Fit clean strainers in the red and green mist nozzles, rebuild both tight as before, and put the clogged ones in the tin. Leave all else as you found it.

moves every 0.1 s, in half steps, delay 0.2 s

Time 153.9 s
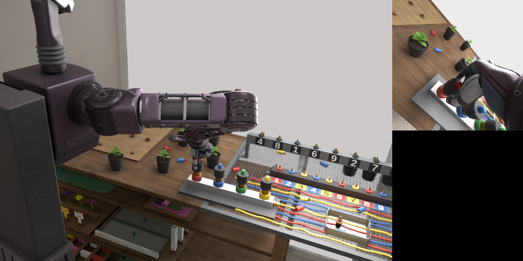C526 R509661514501600500511500599029t512511605i512568606m505537562r492534556l482533550e528579440

R499498501500448500500
R499498501500454500500
R500498500500456500500e500500506
R499500501500456500500
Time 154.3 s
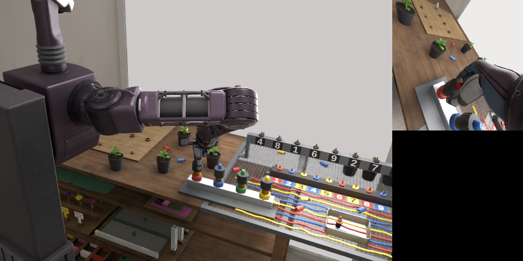C526 R509661514500600499471501596029t512511605i512568606m505537562r492534556l482533550e528576442

R496500501500456500500e503538489
R494500500500448500500e504554487
R497500497500426500500
R499498499500404500500
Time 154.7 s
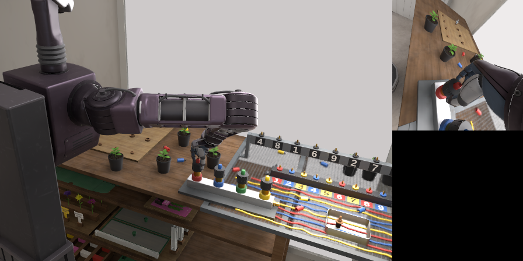C526 R509661514501600499440501580029t512511605i512568606m505537562r492534556l482533550e528582441

R496498501501394501500
R494498503501394501500
R496500501500394500500e491506586
R497500500500394500500
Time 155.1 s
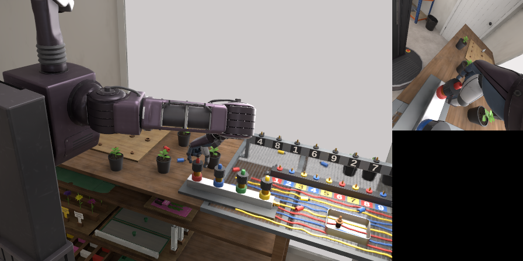C526 R509661514500600500404500528029t512511605i512568606m505537562r492534556l482533550e528589451

R499498499499394499500e480482592
R499498499499408499500
R500498500499448499500e486486545
hold
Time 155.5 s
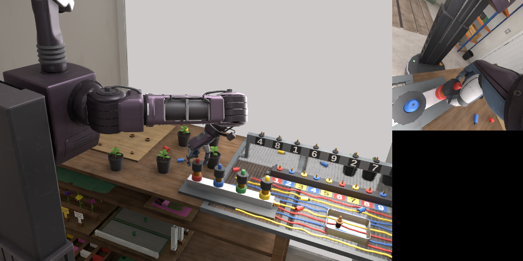C526 R509661514500600500409500458029t512511605i512568606m505537562r492534556l482533550e525587469

hold
R499498499501500499500
hold
Rt500504500i500497500
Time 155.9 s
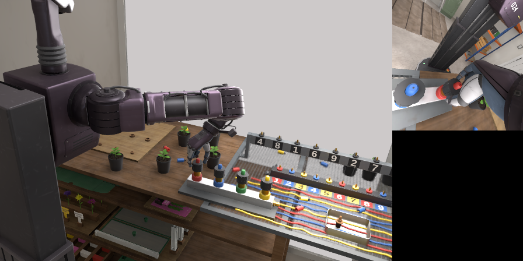C526 R509661514500600500413500452029t512511605i512568606m505537562r492534556l482533550e524587471

Rt500505500i500495500
R496498499500502500500t500505500i500495500
Rt500504500i500494500
R499500499500502500500t500504500i500494500
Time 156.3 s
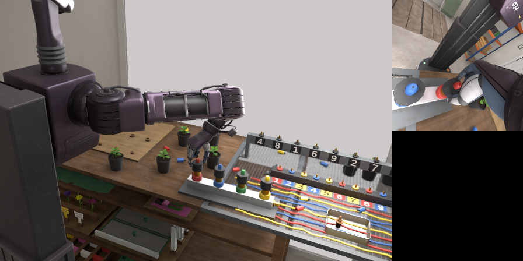C526 R509661514500600500412500452023t513515605i513564606m505537562r492534556l482533550e524586471

R499500499499504499500t500499500i500496500
R497500500499506499500t501505499i501494499r500500499
R497498500500520500500t501511498i501488497m500500498r500500498l500500498
R499500499500538500500t502516497i502484496m500500497r500500497l501500498
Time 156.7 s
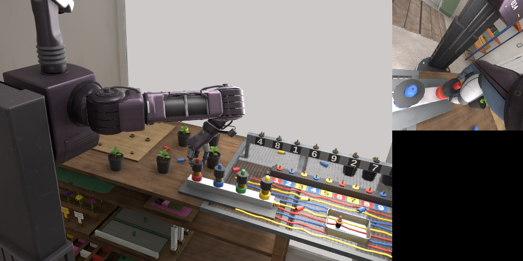C526 R509661514500600500411500454021t512516605i513561606m505537562r492534556l482533550e524587470

R499500499501564499500e515498450
R499498499501590499500t502516496i502484496m500500497r500500498l501501498
R499498499501604499500r500500498
R499498499501608501500m500500497r500500498l500500498
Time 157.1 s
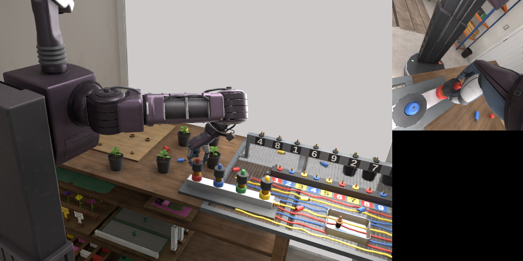C526 R509662514501600500400501495019t512517604i513560605m505537559r492534553l483533547e527586461

R499498499501610501500
R499498499500610500500t504515497m500500498r500500498l500500498
R496498499501596499500m500500498r500500498
R496498499501576499500e498484465
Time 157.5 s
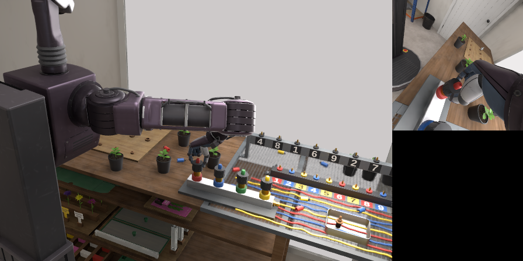C526 R509662514500600499425501566018t511518604i513561605m505537556r492533550l482533545e529585444

R496498499500564500500m500500498r500501498l500501499
R496500499500558500500
R494500497500558500500
R494498497500560500500
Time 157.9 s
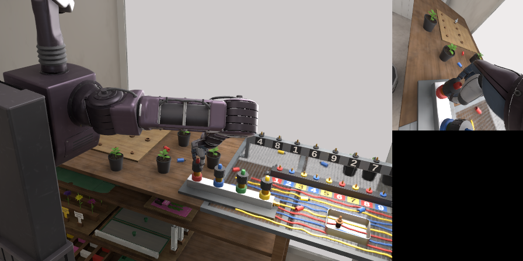C526 R509662514500600499465501594019t512517604i513560605m505537554r492534548l482534544e528581439

R496498499501564499500t504515497m500501499r499501499l500501499
R496500499500576497500e494560475
R496498499500592497500
R497498500501606499500
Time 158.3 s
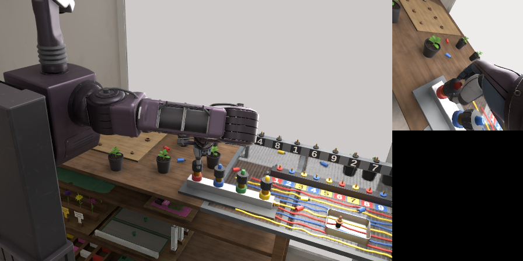C526 R509662514500600499518501598019t511518604i512561605m505538552r491535547l482535543e528589434

R496498501501610499500
R496498501501592499500
R494498503500566500500e501490571
R493498501500546500500e501440585
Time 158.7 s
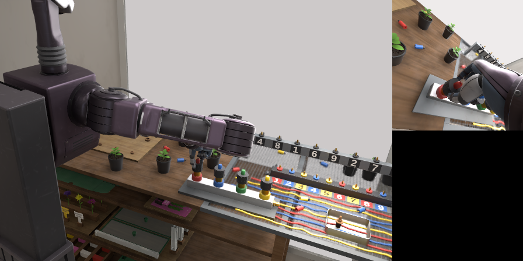C526 R509662514500600500576500565019t512518604i513561605m505538552r491535547l482535543e528597443

R496498501499542499500e497414598
R497498500499540499500
R497498500499540499500
R497498500499540499500e474436584
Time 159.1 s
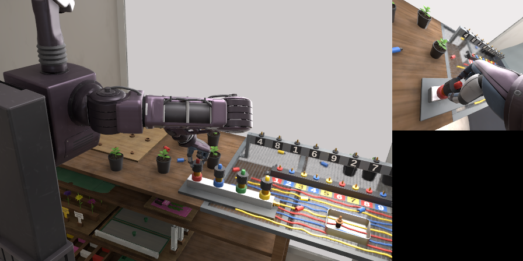C526 R509662514500600501590500543019t511518604i513561606m505538552r491535547l482535543e527585460

R497496500499540499500e470440579
R497496500499540499500e474460558
R497498500499540499500t505514497r500501500e478478545
R497496500499534499500e481484537
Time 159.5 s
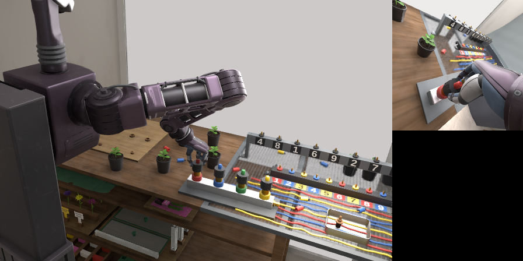C526 R509662514500600501599500517019t511518604i513561606m505538552r491535547l482535543e522575474

R497498500499524499500
R497498500500516500500e490492516
R497498500500512500500t507515497
R497498500500514500500
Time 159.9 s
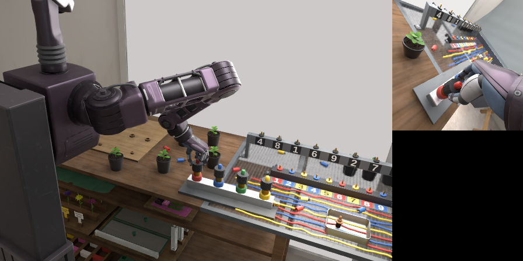C526 R509662514500600500600500499019t511518604i513561606m505538552r491536547l482535543e520573480

R497498500500514500500e494496509
R497498500500514500500
R497498500500514500500
R497498500500498500500t509515497
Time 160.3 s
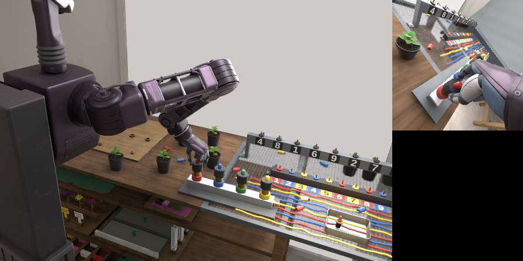C526 R509662514500600500599500490019t511518604i514561606m505538552r491536547l482535543e518572482

hold
hold
hold
hold
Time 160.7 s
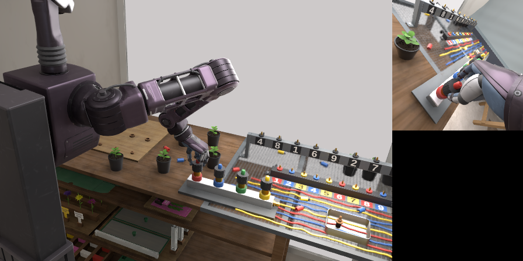C526 R509662514500600500600500491019t512517605i514560606m505538552r491536547l482535543e519572481

Rt505511498i500489498
Rt502503500i500497500
Rt500499500i500501500
Rt500497500i500503500
Rt500495500i500505500
Rt501490499i500510499m500499504r500499504l500500502
Rt501493500i500507500m500500505r500499503l500498504
Rt501496500m500500505r500498506l501498505
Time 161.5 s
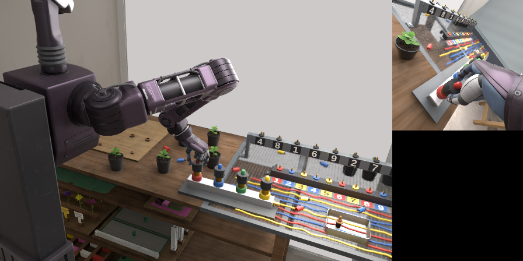C526 R509661514500600500600500491028t512511605i513567606m505538553r492536548l482535543e519572481

R497496500i499500500m500500505r500499504l500499503
R497480500m500499504r500499504
R500458497m500499504l500500501e498464487
R508434494t500501500l500500501e500444472
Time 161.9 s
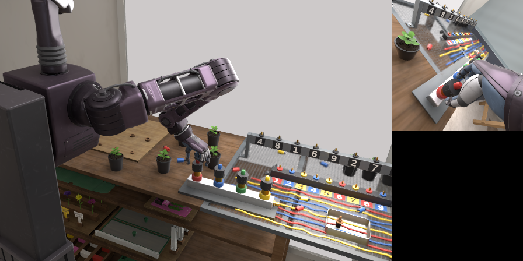C526 R509660514500600500600500491034t513507605i513571606m505537560r492534554l482534548e519571481

R525426488e505440452
R555444475l500500501e518456425
R585470465e527486409
R597490461l501499501e536518395
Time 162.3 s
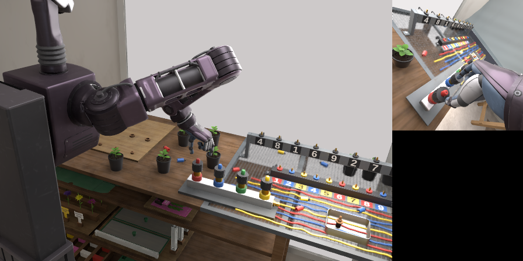C526 R515647512500600501600500491033t513508605i512571606m505536562r492533555l482534549e520560471

R601500460e533534395
R594508461e523540411
R587512465e515538428
R569516473e509532448
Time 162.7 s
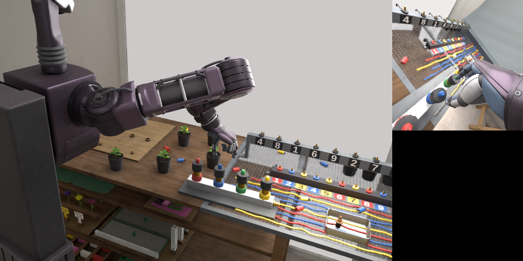C526 R536647503500600500600500491033t513508605i512571606m505536562r492533555l482533550e526565451

R548516480e507530462
R524508490
hold
R499498501
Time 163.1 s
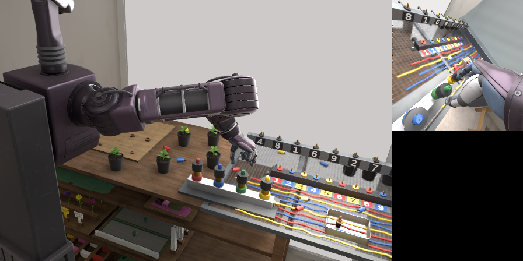C526 R547650499500600500600500491033t513508605i512571606m505536562r492533555l482533550e527571442

hold
hold
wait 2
R496514501t500501500e503516500
R497530503t500506500i500495500m500500499e504528504
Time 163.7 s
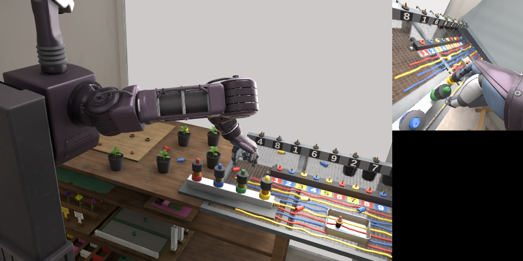C526 R547650499500600500600500491033t513508605i512571606m505536562r492533555l482533550e527571442

R499542501t500502500i500498500m500501500e504534510
R499544501t500505500i500495500e504534507
R497540500t500499500i500501500m500500501e503528508
R497528500500504500500e502516510
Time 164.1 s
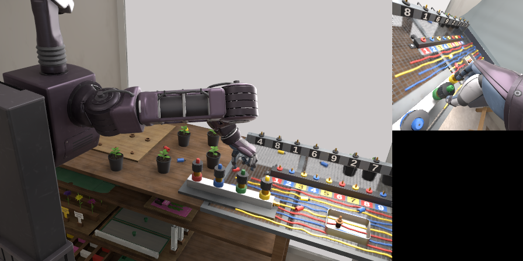C526 R547658499500600500600500491028t513512605i512567606m505537562r492533555l482533550e528577444

R497514500500530500500
R497504500500560500500
R499500501500578500500t500499500e494494569
R497498503500580500500e488478578
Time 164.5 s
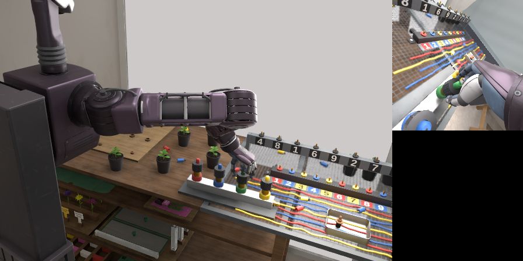C526 R547662499500600500597500477029t513511605i512569606m505537563r492533555l482533550e528580450

R499496501499580499500e482470581
R497498500499574499500e482480567
R497498500500548500500
hold
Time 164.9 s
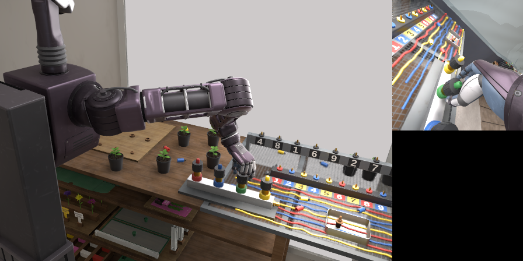C526 R547662499500600500570500428030t512510605i512569606m505537563r492533555l482533550e526576465

hold
R497498497500500500500
hold
hold
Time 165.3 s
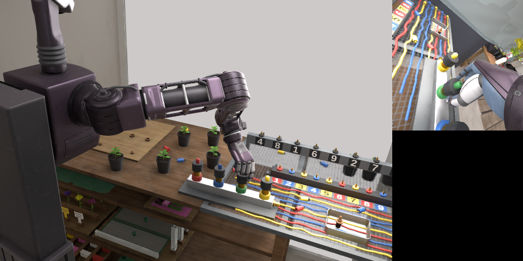C526 R547662499500600500559500419030t512510605i512569606m505537563r492533555l482533550e525576466

Rt500505500i500495500
R497498497500498500500
R497498497500496500500t500505500i500495500
Rt500504500i500494500
R497500500499498499500t500504500i500494500
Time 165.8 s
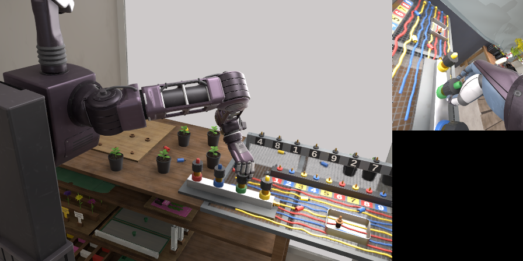C526 R547662499500600500559500419024t513514605i512565606m505537563r492533555l482533550e525576466

R497500500499498499500t500500499i500498500
R497498500500496500500t500508498i501491498m500500499
R497498500500492500500t501516497i502484496m500500497r500500498l500500498
R497498500500478500500t502521495i503478493e500488494
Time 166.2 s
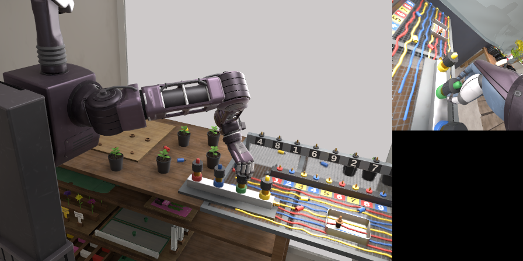C526 R547662499500600500560500420021t513515604i512562606m505536563r492533555l482533550e525576466

R497498500500458500500m500500497r500500497l501500498
R499498501500428500500t501521495i503478494m500500497l501500498
R499498501500404500500r500500498
R497498500501390501500m500500497r500500498l500500498e517520397
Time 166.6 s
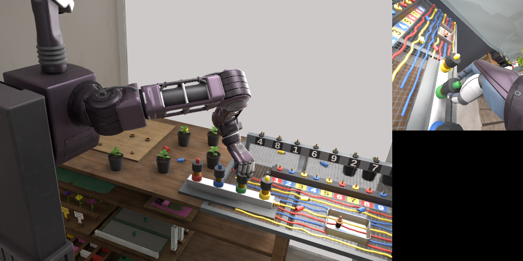C526 R547662499500600500576500435018t514518604i512560605m505537559r492533553l483533548e526573462

R496500501501388501500e514546371
R496500501503388500500i504477493m500500497r500500498l500500498e504560359
R496498501503388500500e492556369
R496498501500388500500
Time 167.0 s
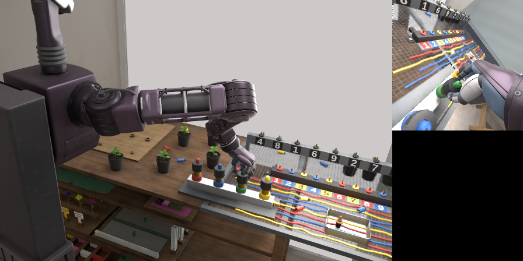C526 R547662499499600500600501506018t513519604i512562606m505537556r492533551l482533545e528580438

R496500501500390500500t501519495m500501498r500501498l500501499
R496500501500406500500
R494498500501424501500
R494500500501432501500
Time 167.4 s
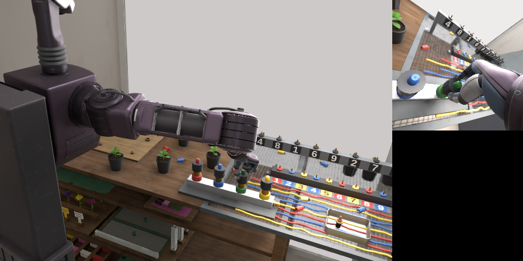C526 R547662499500600499566501575018t512519604i512562606m505537553r492534548l482533544e525585422

R494500500501436501500
R494498500500438500500t504519495r500501499l500501499
R494500500499438501500
R494500500499436501500
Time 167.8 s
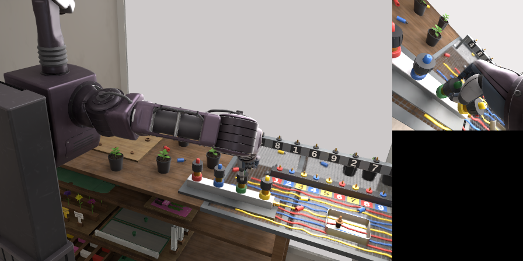C526 R547661499501600500524500597018t511519604i512562606m505538553r492534548l482534544e525583422

R494500500500424503500
R494498500500412503500i504477493r499501500
R493498499500400503500
R493498499499394504500
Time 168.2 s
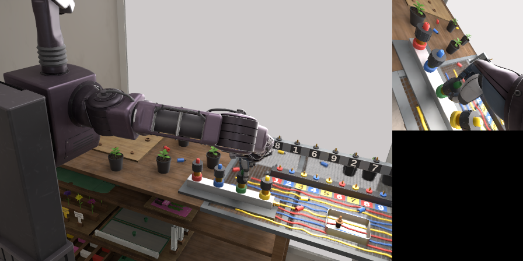C526 R547661499501600500474501597018t512519604i512562606m505538553r492535547l482535543e527586428

R492498500499410504500e505546572
R493498499500434503500
R493498496499456501500
R493498496499460501500
